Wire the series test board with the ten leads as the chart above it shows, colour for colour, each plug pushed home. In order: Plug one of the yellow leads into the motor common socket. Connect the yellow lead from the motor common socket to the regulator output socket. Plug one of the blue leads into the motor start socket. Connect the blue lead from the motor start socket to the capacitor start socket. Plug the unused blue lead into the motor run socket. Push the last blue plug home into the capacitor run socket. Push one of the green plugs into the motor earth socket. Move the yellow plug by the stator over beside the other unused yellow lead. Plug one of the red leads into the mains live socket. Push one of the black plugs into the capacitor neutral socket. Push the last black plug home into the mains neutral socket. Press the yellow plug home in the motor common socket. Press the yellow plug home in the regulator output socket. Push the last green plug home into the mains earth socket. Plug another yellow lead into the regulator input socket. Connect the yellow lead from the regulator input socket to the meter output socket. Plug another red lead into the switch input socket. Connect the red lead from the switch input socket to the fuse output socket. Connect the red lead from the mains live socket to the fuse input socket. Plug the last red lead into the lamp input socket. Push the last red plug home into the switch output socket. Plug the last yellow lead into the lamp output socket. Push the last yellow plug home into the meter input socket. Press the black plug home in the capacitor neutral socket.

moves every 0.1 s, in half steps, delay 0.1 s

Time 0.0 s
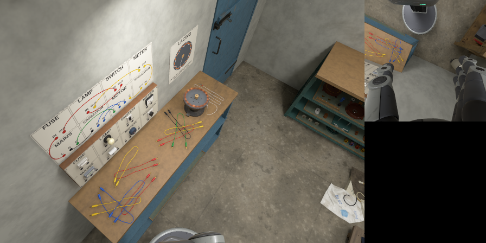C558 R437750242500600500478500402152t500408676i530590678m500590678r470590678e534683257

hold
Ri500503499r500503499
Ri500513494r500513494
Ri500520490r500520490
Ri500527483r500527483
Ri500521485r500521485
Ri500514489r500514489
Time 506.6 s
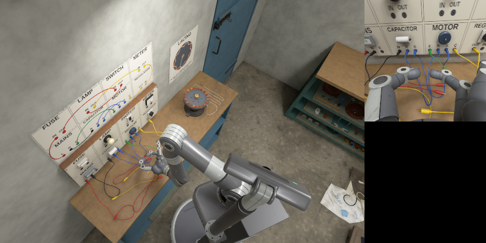C558 R470851401421526555559509580019t500477658i530625657m500520660r470624657e511736373

R543500578503502507500
R541500576498502512500e527518554
R537500572491502514500e531516552
R533500567485500517500e539514556
R523502564478500521500e537514550
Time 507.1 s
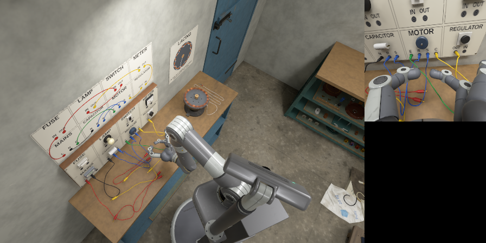C558 R481851422419520555558516580019t500477658i530625657m500520660r470624657e518741388

R508506559475502523500e536512544
R486508553474502521500e544508545
R470510548475500518500e548506546
R461510548480500514500e547508542
R458510547485500510500e537510533
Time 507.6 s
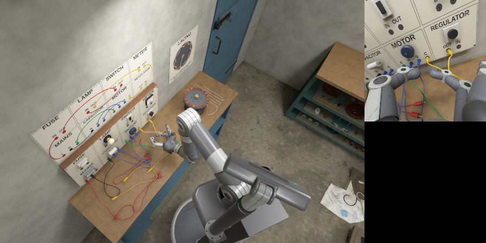C558 R480853438416515552553545572019t500477658i530625657m500520660r470624657e530744402

R457510543491498506500e515510516
R461508537e493508498
R472506526499500498500
R482502515
R494500507
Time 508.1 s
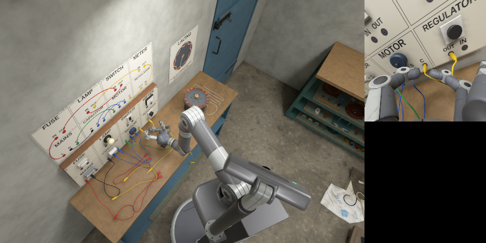C558 R470855449415514550549553569019t500477658i530625657m500520660r470624657e533747406

R499500503
hold
hold
R494502502
R487504505
R480508508
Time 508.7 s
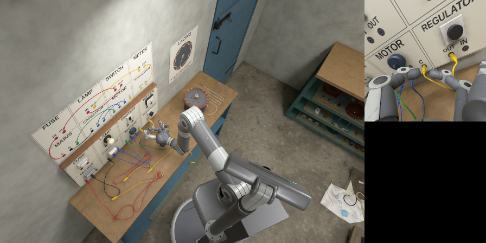C558 R468856450415515551550553569019t500477658i530625657m500520660r470624657e533747405

R476512509
R474512510
R476512509
R481512505
R487514499
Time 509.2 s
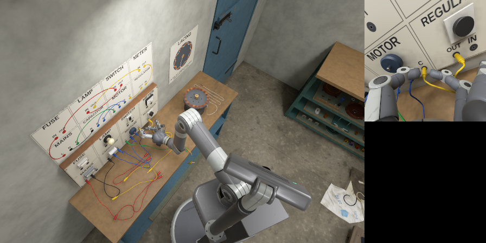C558 R462859452415515551550553569019t500477658i530625657m500520660r470624657e530751405

R492512497e490512495
R495508498
R497504497
Rm500501500
hold
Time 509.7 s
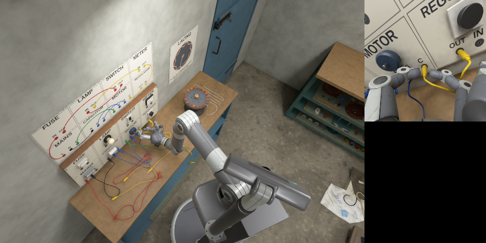C558 R459861452415515551550553569019t500477658i530625657m500520660r470624657e528754404

hold
Rt500504500m500496500
Rt500505500m500495500
Rm500495500
Rt500504500m500495500
Rt500503500m500495500
Rt500503500m500495500
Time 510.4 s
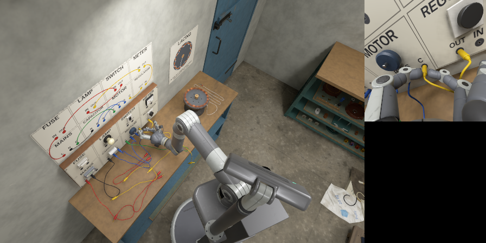C558 R459861452415515551550553569010t500482658i530625657m500515660r470624657e528754404

Rt500499500m500495500
Rt500502499i500499501m500495498
Rt500508495i500495504m500486491r500495505
R498500501t500515491i500493506m500478485r500493506
Rt500517490i500493506m500475482r500493506
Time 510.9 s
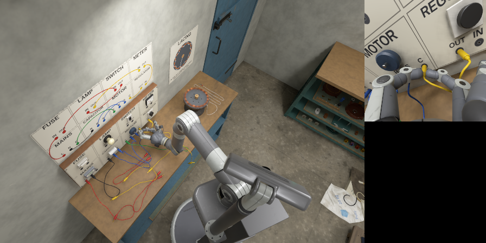C558 R460861452415515551550553569005t500483658i530623658m500511661r470624658e528754404

Ri500492506r500492506
Ri500492506r500492506
Ri500492506m500474482r500492506
Ri500492505r500492505
Ri500492505r500492505
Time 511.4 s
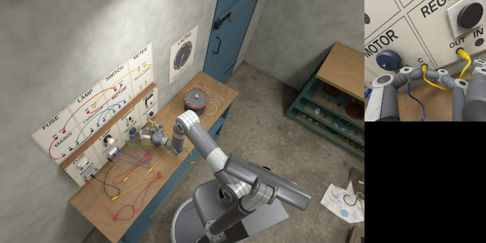C558 R460861452415515551550553569005t500483658i530612668m500512661r470612667e528754404

Rr500493504
R497500503i500494503r500493504
R492500507
R487500511501502502500i500496502r500495502
R484500513t500517490i500496502r500496502
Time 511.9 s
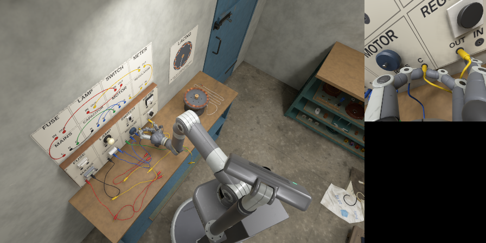C558 R459861452415515551550553569005t500484658i530601674m500512661r470601674e528754404

R484502513501502502500
Ri500496502r500496502
R484500513
hold
hold
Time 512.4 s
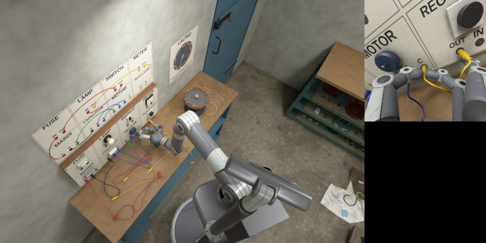C558 R459861452415514552550553568005t500483658i530597675m500512660r470596676e528755404

R487500510t500515491i500501499m500477485r500502499
R488500509t500507495i500512493m500488492r500514492
R493500505t500498499i500517490m500503498r500523486
R496500501t500494500i500516490m500508500r500518489
R500500500t500494501i500516489m500510501r500515488
R505500496t500494501i500512490m500509501r500510492
